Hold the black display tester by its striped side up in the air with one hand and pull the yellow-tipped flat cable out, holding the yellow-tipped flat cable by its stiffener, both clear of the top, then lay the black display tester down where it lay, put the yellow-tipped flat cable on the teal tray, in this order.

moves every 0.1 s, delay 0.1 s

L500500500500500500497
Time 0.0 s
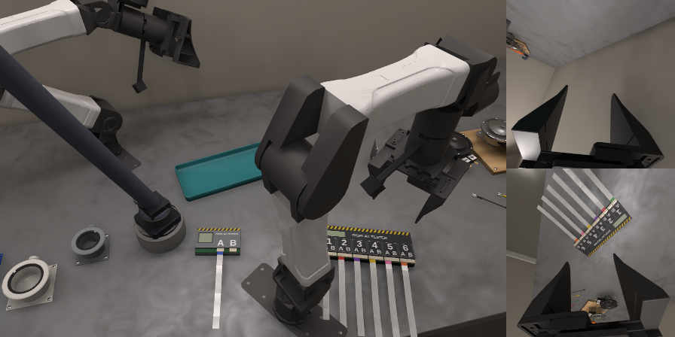C546 R558629353496600499427498569075 L461624466571552547436520574075

R503504500500505498500 L510496496498502498500
R508511500501513495500 L524490491496506494500
R513520501502523492500 L540483484493510491500
R518527501503532489500 L551479478490512489495
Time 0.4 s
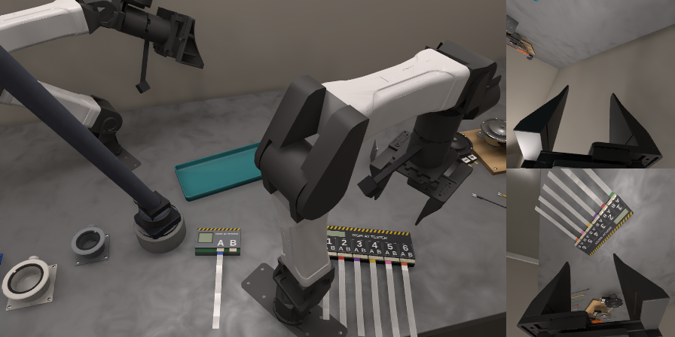C546 R560633354501600500438501579075 L468623463575552540441527576072

R522532502504538487500 L558477469487515489500
R524535501505540486500 L561479461485517490500
R522538501504537487500 L563480451483518490500
R518541500503533489500 L564482441481519491495
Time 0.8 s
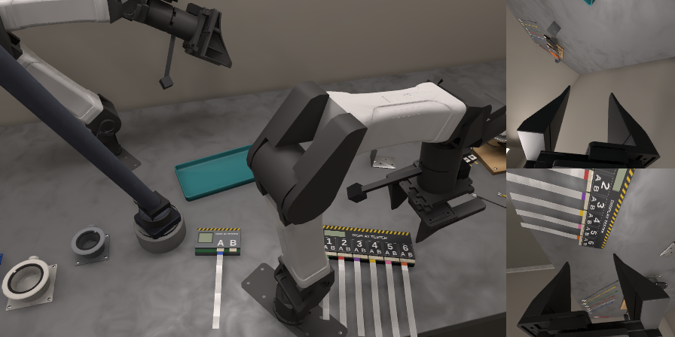C546 R569646355517599500485503599075 L490617448587548513461548579067

R514538500502525491500 L560486432480520494500
R510531499501518494500 L556489426479521496497
R507521499501511496500 L549492422479521498500
L542494419480521500500
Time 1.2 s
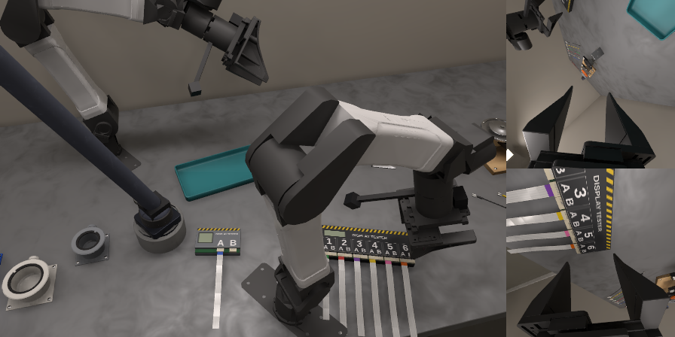C546 R573658356526597497510500599075 L510614421588543478483570569059

L532497419482520501500
L524500423483518502495
L516502432486515503500
L512502440488513503500
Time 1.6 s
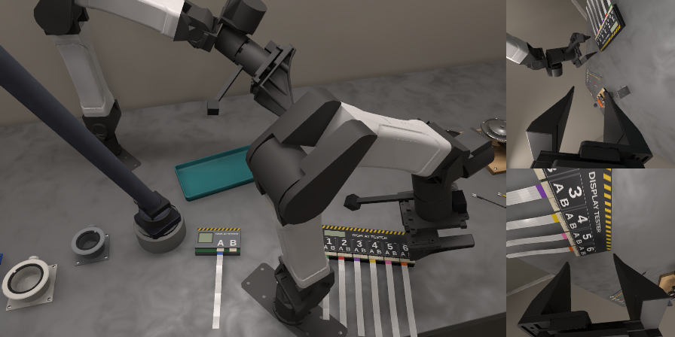C546 R573658356526597498511500599075 L520615393577538450494584555054

L508500458492510502500
L505498477
hold
hold
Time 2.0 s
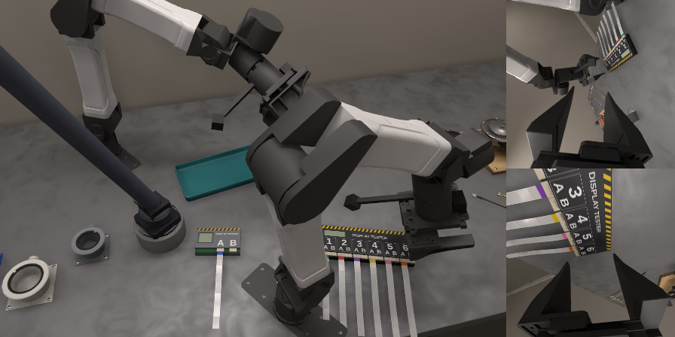C546 R573658356526597498511500599075 L521616383572537441496587550054

hold
R503505500497502502500
R506507502496502504500
R509507503495502506500
R509506504496501505500
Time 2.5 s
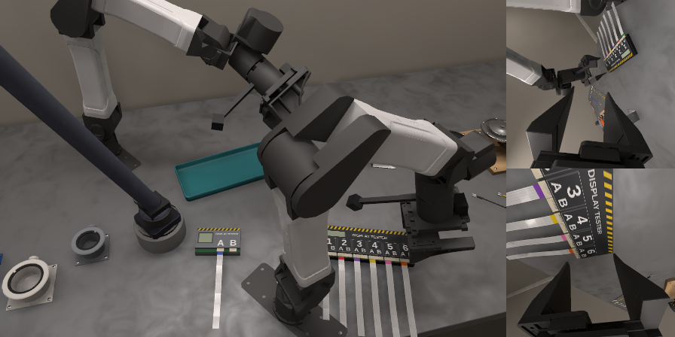C546 R574660356522597494512503599075 L521616382572537441496587550054

R507504504
hold
hold
R503500501499501500500
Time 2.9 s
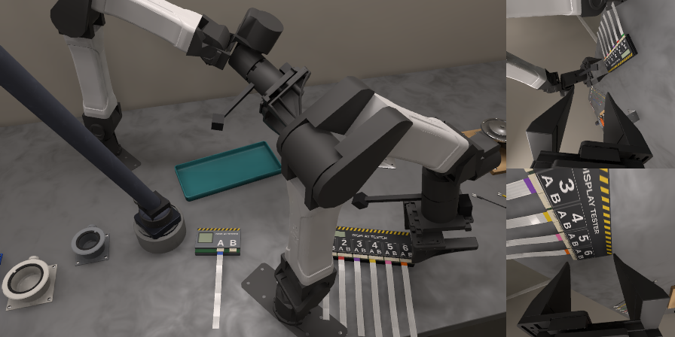C546 R575662356518598492512506599075 L521616383572537441496587550054

hold
hold
R502499501
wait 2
R501504501
R501509501499500500500
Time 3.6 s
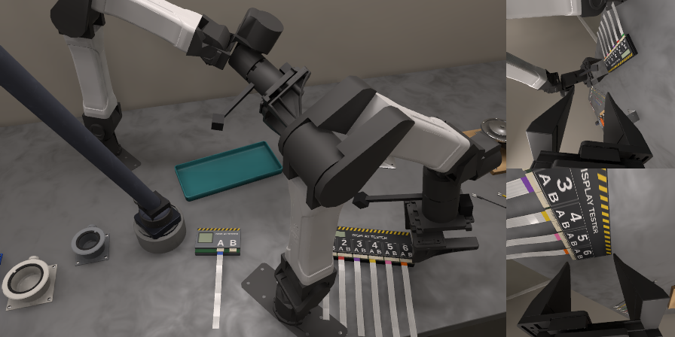C546 R576662357518598492513506599075 L521616382572537441496587550054

R501514501
R499517500
R497516499498500500500
R498513499
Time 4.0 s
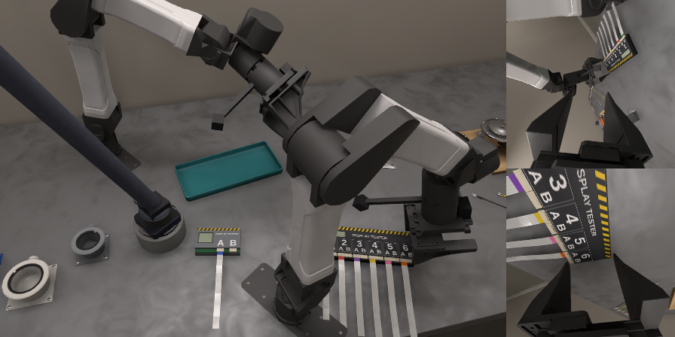C546 R576665357518598492513506599075 L521616382572537441496587550054

R499509499
hold
hold
hold
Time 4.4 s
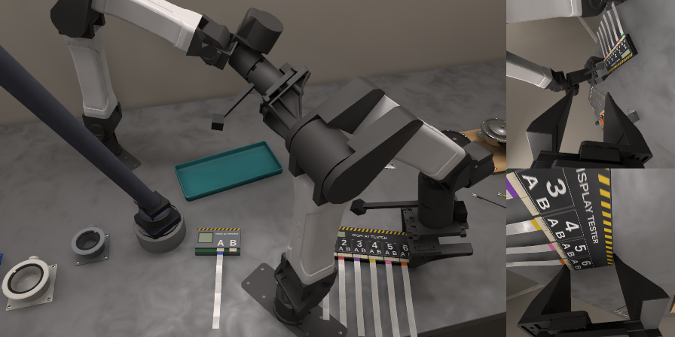C546 R576667357518598491513506599075 L521616382572537441496587550054

hold
R499505500499500500483
hold
R499504500
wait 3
R500494504500498500500
R501483509501496499500
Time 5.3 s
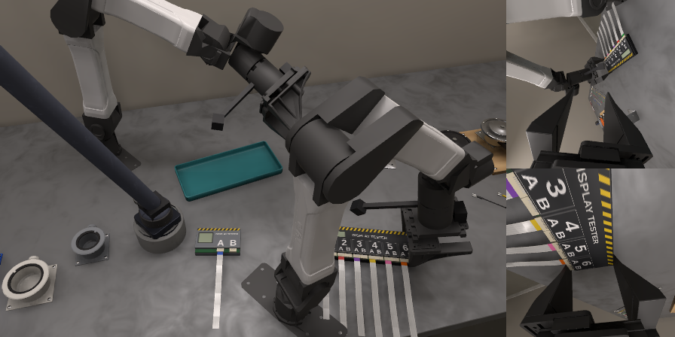C546 R576667357518598491513506599070 L521616382572537441496587550054

R503471521502492498500
R507462533504488496500
R507454542506485495500
R503452543506482494500
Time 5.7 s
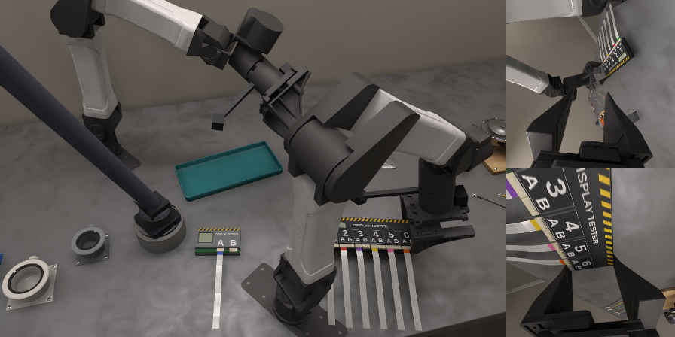C546 R577659365521598495501504600070 L521616382572537441496587550054

R492449538506480494500
R482445533507478493500
R476441528508476492500
R475441524508477492500
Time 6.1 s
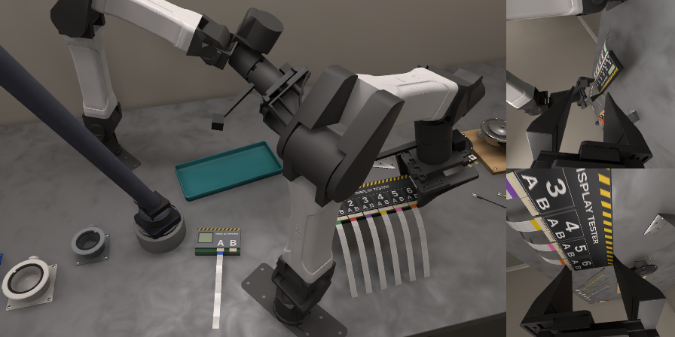C546 R575642379529595509476498597070 L521616382572537441496587550054

R477449519506481494500
R481461514505486495500
R487475508504491497500
hold
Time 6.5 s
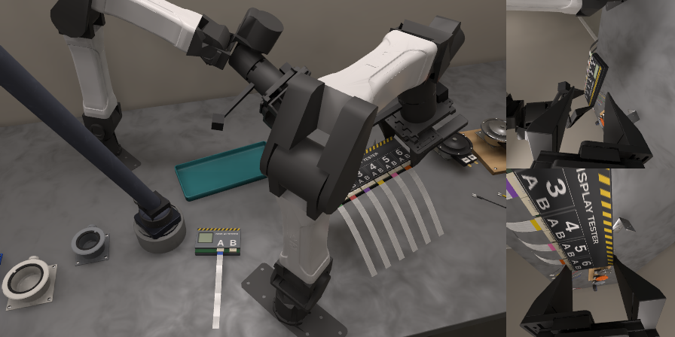C546 R568627386533592521454496589070 L521616382572537441496587550054

hold
hold
hold
L506506497493502497500
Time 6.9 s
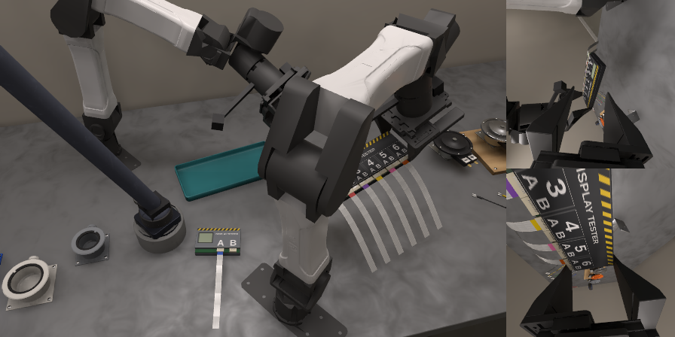C546 R568627386533592522453496588070 L521616382572537441496587550054

L510517497487503495500
L513530495479504492500
L516535494476505491497
L517529489478506491500
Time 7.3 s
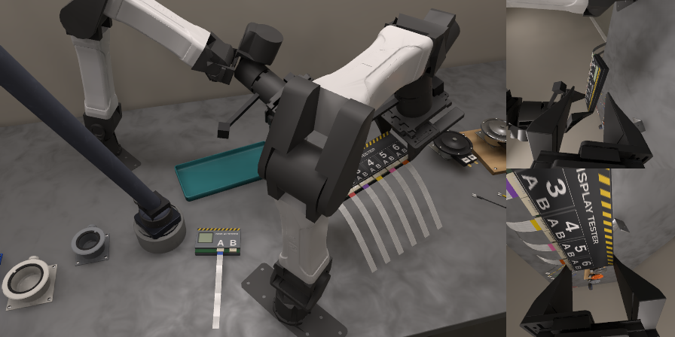C546 R568627386533592522453496588070 L525621381573517434506595532054

L517518483484505493500
L519512482491502497500
L521509480496501500497
L518505481
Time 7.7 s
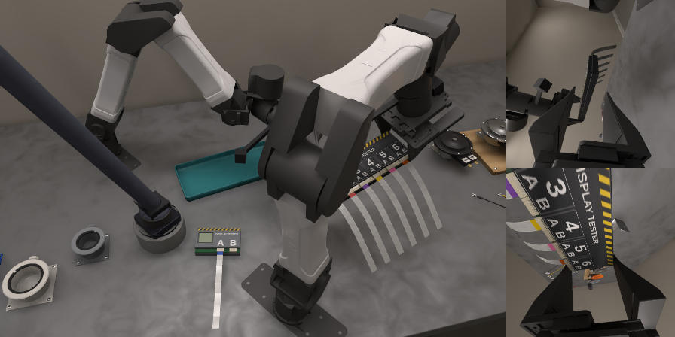C546 R568627386533592522453496588070 L533628375571500429514598514048

L514503486499500501500
L509504491
hold
hold
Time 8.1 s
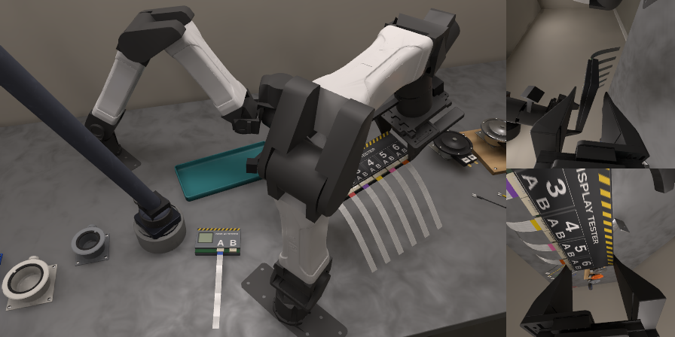C546 R568626386533592522453496588070 L536628371570498429515598513048

hold
hold
L504505498500500502496
L505504497500500502492
L506503496
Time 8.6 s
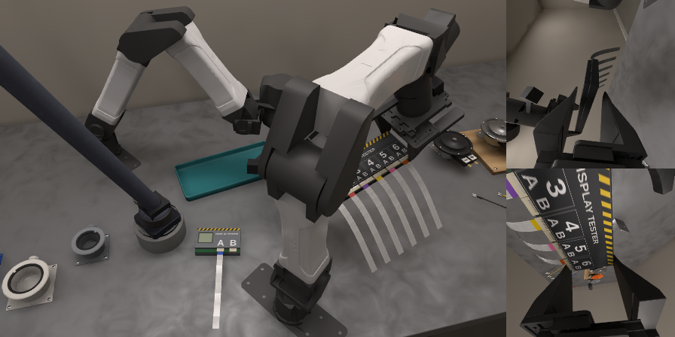C546 R568626386533592522453496588070 L537628371570498429515598513040

L506502496501500502500
hold
hold
hold
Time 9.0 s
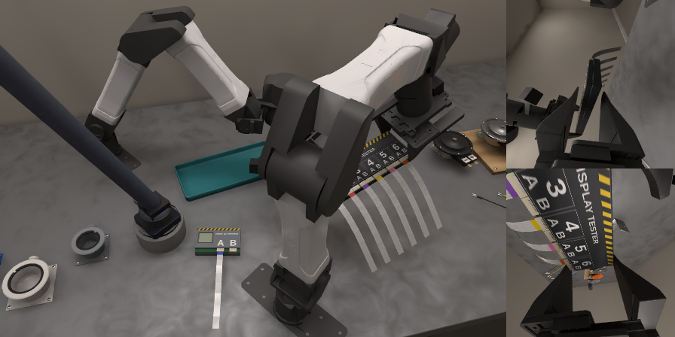C546 R568626386533592522453496588070 L538627370570499428514598513040

hold
hold
L503504498500500501469
hold
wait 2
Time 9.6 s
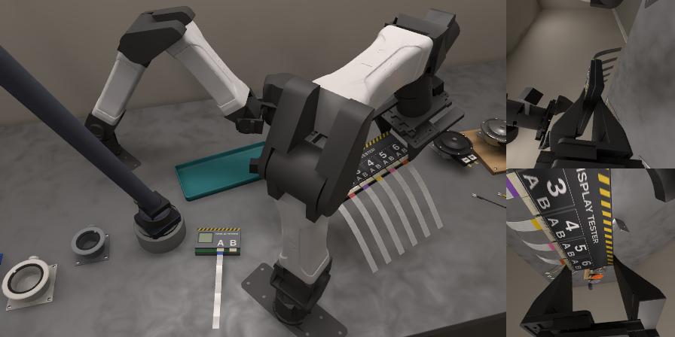C546 R568626386533592522453496588070 L538627370570499428515598513019

hold
hold
R497490501502499499510
hold
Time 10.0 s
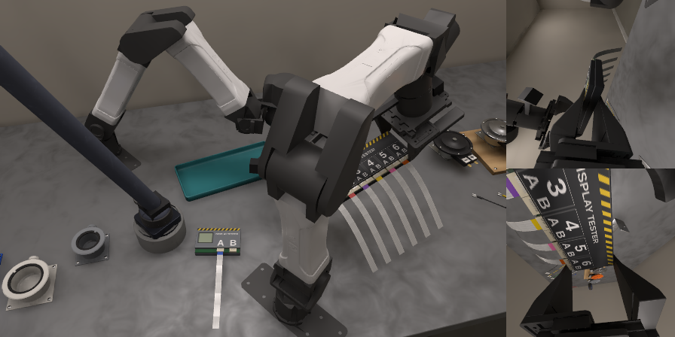C546 R568626386533592522453496588070 L538627370570499428515598513019

hold
L503502498500499500500
R497490500 L503497498
R496487499501498499500 L503492499499500496500
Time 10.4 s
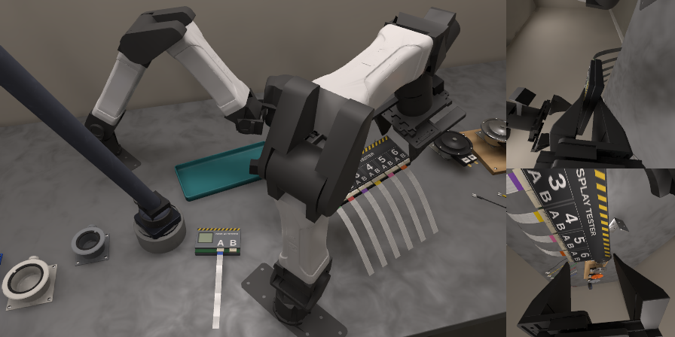C546 R568626386533592522453496588075 L538630370570503429510599514019

R495485496501493499496 L503487499499500493500
R494483491500486498500 L503483498499500492500
R492487487498476497489 L503481499
R492494483497466496500 L503481499498500491500
